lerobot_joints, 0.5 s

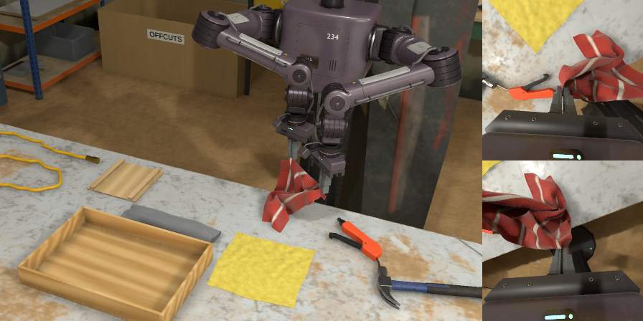R joints 103 14 -108 119 -70 4 30, 330 -6 147, 0 1 -100, -28 -96 -1, 2. L joints 104 33 -114 104 -71 7 -65, 464 132 146, 0 -1 -100, -70 -71 0, 3. Torso joints 763. Base. Camera 1888 413 1114, -80 -30 -53, -37 93 3
{"right_j1.pos": 103.4, "right_j2.pos": 13.6, "right_j3.pos": -108.5, "right_j4.pos": 119.3, "right_j5.pos": -70.2, "right_j6.pos": 3.6, "right_j7.pos": 30.3, "right_grip.pos": 2, "left_j1.pos": 104.1, "left_j2.pos": 32.6, "left_j3.pos": -114.1, "left_j4.pos": 103.8, "left_j5.pos": -71.0, "left_j6.pos": 7.5, "left_j7.pos": -64.5, "left_grip.pos": 2, "t1.pos": 762.9, "forward.pos": 0.0, "left.pos": 0.0, "turn_left.pos": 0.0}

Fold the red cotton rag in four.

{"right_j1.pos": 112.4, "right_j2.pos": 22.0, "right_j3.pos": -108.2, "right_j4.pos": 128.9, "right_j5.pos": -69.4, "right_j6.pos": 9.8, "right_j7.pos": 27.8, "right_grip.pos": 4, "left_j1.pos": 113.9, "left_j2.pos": 34.9, "left_j3.pos": -115.6, "left_j4.pos": 118.1, "left_j5.pos": -71.0, "left_j6.pos": 11.6, "left_j7.pos": -36.9, "left_grip.pos": 4, "t1.pos": 763.2, "forward.pos": 0.0, "left.pos": -0.2, "turn_left.pos": 0.0}
